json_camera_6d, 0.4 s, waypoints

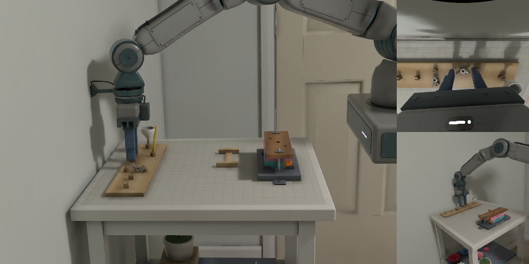R -153 46 1322, 3 96 26, 0 -26 96, 41. Base. Camera 1242, -4 -96 -26
{"arm": {"position": [-0.153, 0.046, 1.322], "rotation": [-1.000, 0.026, 0.002, -0.005, -0.264, 0.964], "gripper": 0.041}, "base": [0.000, 0.000, 0.000]}

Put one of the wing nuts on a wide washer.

{"arm": {"position": [-0.154, 0.046, 1.321], "rotation": [-1.000, 0.026, 0.002, -0.005, -0.264, 0.964], "gripper": 0.028}, "base": [0.000, 0.000, 0.000]}
